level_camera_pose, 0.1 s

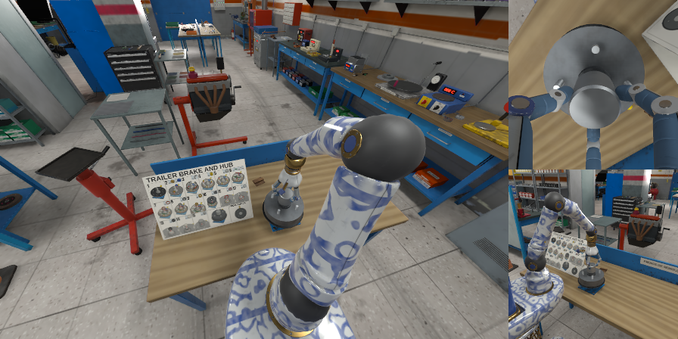R 143 608 444, 0 100 0, -51 0 86, 56, tips 0 -35 146, 33 19 146, -30 18 146. Base. Head -15 46. Camera 1616, 0 72 70, 100 0 0
R536652361500600500449500586056t500500500i500500500m500500500 B500500500 E500500

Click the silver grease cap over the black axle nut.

R536653361500600500449500586041t500516495i480488492m518488492
